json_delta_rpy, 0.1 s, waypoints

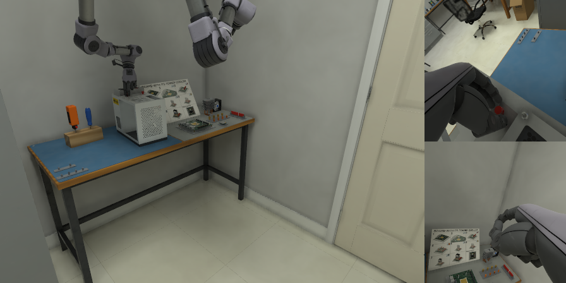R 418 -141 1331, 13 60 -79, 75 46 47, 0, tips 33 78 95, 26 110 121, 5 40 64, -11 38 58, -27 36 55. L 300 412 1024, 5 16 -99, 65 75 16, 21, tips 16 -27 125, 22 -64 125, 5 -62 125, -12 -41 60, -28 -39 54. Base. Camera -707 -829 1353, 78 50 -38, 54 -84 1

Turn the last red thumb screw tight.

{"right": {"position": {"x": 0.1, "y": 0.0, "z": -0.2}, "rotation": {"roll": 0.0, "pitch": 0.6, "yaw": -0.5}, "thumb": {"thumb_x": 0.3, "thumb_y": 0.1, "thumb_z": 0.0}, "index": {"index_x": -0.4, "index_y": 0.1, "index_z": 0.0}, "middle": {"middle_x": 0.0, "middle_y": 0.1, "middle_z": 0.2}, "ring": {"ring_x": 0.2, "ring_y": 0.0, "ring_z": -0.1}, "little": {"little_x": 0.2, "little_y": -0.7, "little_z": 0.6}}, "left": {"position": {"x": 0.0, "y": 0.3, "z": 0.0}, "rotation": {"roll": -1.0, "pitch": -2.7, "yaw": 14.5}, "grip": 0.21, "thumb": {"thumb_x": -1.0, "thumb_y": -2.0, "thumb_z": 0.0}, "index": {"index_x": 0.4, "index_y": 0.0, "index_z": 0.0}, "middle": {"middle_x": 0.0, "middle_y": -0.4, "middle_z": -0.2}, "ring": {"ring_x": 0.0, "ring_y": 1.0, "ring_z": 5.0}, "little": {"little_x": 0.1, "little_y": 1.3, "little_z": 5.5}}, "base": {"forward": 0.1, "left": -0.2, "turn_left": 0.0}}
